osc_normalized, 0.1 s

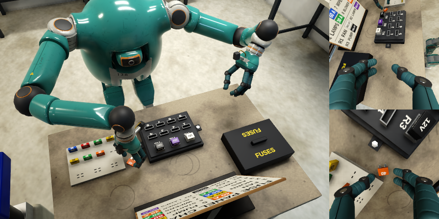R 554 -122 45, 1 0 -100, 80 60 1, 40, tips 0 -29 146, 12 28 146, -12 28 146. L 466 303 152, 28 -56 -78, -96 -10 -27, 32, tips 0 25 145, 12 -24 147, -12 -24 147. Base. Camera 948 -156 814, -57 23 -79, 35 94 1

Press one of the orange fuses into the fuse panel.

[0.003, 0.001, -0.020, 0.000, 0.001, -0.039, 0.36, 0.000, 0.000, 0.000, 0.000, 0.000, 0.000, 0.000, 0.000, 0.000, 0.000, 0.000, 0.000, 0.000, 0.000, 0.000, 0.49, 0.000, 0.000, 0.000, 0.000, 0.000, 0.000, 0.000, 0.000, 0.000, 0.000, 0.000, 0.000]
